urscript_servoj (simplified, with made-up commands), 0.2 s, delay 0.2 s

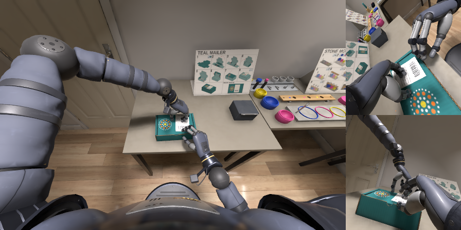R joints -32 14 -20 129 -17 -3 39, 386 -57 105, 65 53 -54, 65 -4 76, 25, tips 15 27 124, 24 66 125, 6 67 125, -10 40 66, -21 39 59. L joints 104 12 -128 91 -61 31 153, 488 -25 89, -1 19 -98, -7 98 19, 41, tips 15 -19 124, 24 -75 125, 7 -75 125, -10 -40 66, -22 -39 59. Torso joints 702. Base. Head 0 53. Camera 123 1 606, 61 0 -80, 0 -100 0
right: servoj([-0.5590, 0.2523, -0.3550, 2.2563, -0.2935, -0.0535, 0.6875])
right: rq_move(190)
right: set_thumb([0.015, 0.027, 0.124])
right: set_index([0.024, 0.066, 0.125])
right: set_middle([0.006, 0.067, 0.125])
right: set_ring([-0.010, 0.040, 0.066])
right: set_little([-0.021, 0.039, 0.059])
left: servoj([1.8169, 0.2057, -2.2342, 1.5883, -1.0570, 0.5488, 2.6753])
left: rq_move(147)
left: set_thumb([0.015, -0.019, 0.124])
left: set_index([0.024, -0.075, 0.125])
left: set_middle([0.007, -0.075, 0.125])
left: set_ring([-0.010, -0.040, 0.066])
left: set_little([-0.022, -0.039, 0.059])
set_torso([0.702])
set_base([0.000, 0.000, 0.0000])
set_head([-0.0004, 0.9210])

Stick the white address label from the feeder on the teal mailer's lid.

right: servoj([-0.5628, 0.2765, -0.3361, 2.2646, -0.2778, -0.0518, 0.7010])
right: rq_move(185)
right: set_thumb([0.015, 0.024, 0.124])
right: set_index([0.024, 0.069, 0.125])
right: set_middle([0.006, 0.069, 0.125])
right: set_ring([-0.010, 0.040, 0.065])
left: servoj([1.8119, 0.1921, -2.2489, 1.5904, -1.0614, 0.5497, 2.6861])
left: rq_move(133)
left: set_index([0.026, -0.082, 0.126])
left: set_middle([0.006, -0.079, 0.127])
left: set_ring([-0.010, -0.040, 0.065])
left: set_little([-0.022, -0.040, 0.059])
set_base([0.000, 0.000, -0.0001])
set_head([0.0014, 0.9203])
